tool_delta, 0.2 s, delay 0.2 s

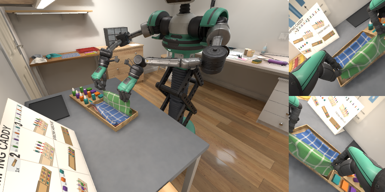R -271 399 752, 7 100 1, -54 4 -84, 0, tips 15 42 123, 25 45 124, 4 47 123, -10 43 56, -22 42 51. L -111 400 623, 0 100 7, 75 -5 66, 0, tips 15 -34 125, 23 -48 125, 6 -46 125, -11 -43 56, -22 -42 51. Base. Camera 512, -1 52 85, 100 2 0

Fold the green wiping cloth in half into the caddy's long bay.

R498513512504500501500t503521490i494490495m501491494r499500500l501499500 L498485510498500500500t503470488i496515493m499513493r500500500l501501501 B500500500
